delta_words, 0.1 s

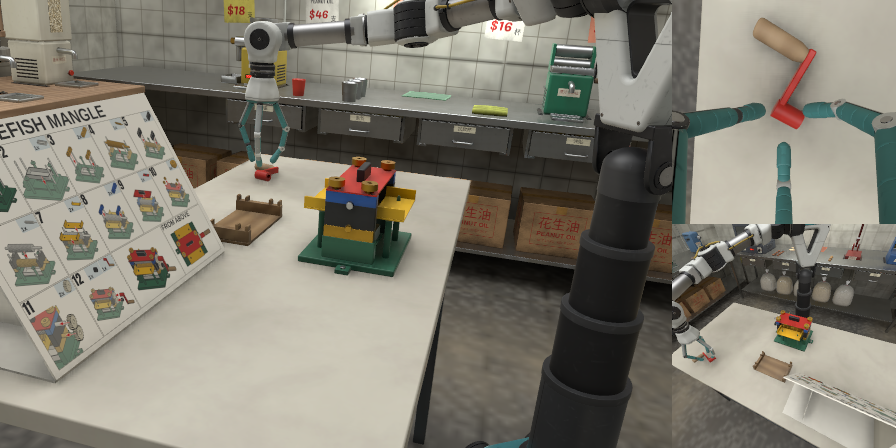R -165 361 1459, 1 100 0, 84 0 -54, 44, tips 0 -28 199, 24 15 199, -25 14 199. Base. Camera 413, 2 34 94, 100 -6 0

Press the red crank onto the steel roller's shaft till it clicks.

R right 2 close 1t500500500i500501500m500500500 B500500500
